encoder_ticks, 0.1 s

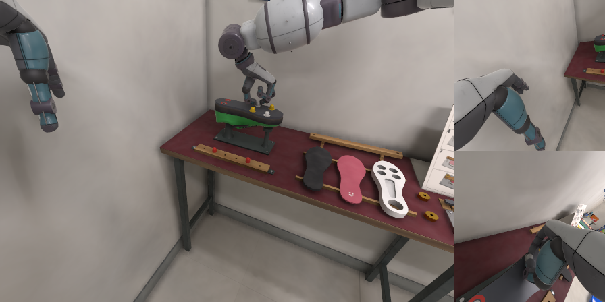R joints 98 38 -109 84 76 -104 158, 703 -322 161, -1 0 -100, -36 -93 0, 5, tips 24 40 133, 27 74 136, 9 56 78. L joints 34 31 -3 136 32 -115 26, 538 270 336, 0 0 -100, -100 0 0, 119, tips 21 13 152, 30 -130 154, 6 -130 154. Torso joints 554. Base. Camera 86 195 497, 69 -43 -58, -50 -86 4
3161,2482,810,3004,2918,866,3843,5,24,40,133,27,74,136,9,56,78,2433,2395,2017,3596,2414,739,2341,119,21,13,152,30,-130,154,6,-130,154,554,0,0,2048

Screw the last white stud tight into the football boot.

3198,2534,756,3128,2768,972,3628,6,24,38,133,27,73,136,9,56,78,2434,2395,2016,3596,2413,738,2342,119,21,13,152,30,-130,154,6,-130,154,553,0,0,2048
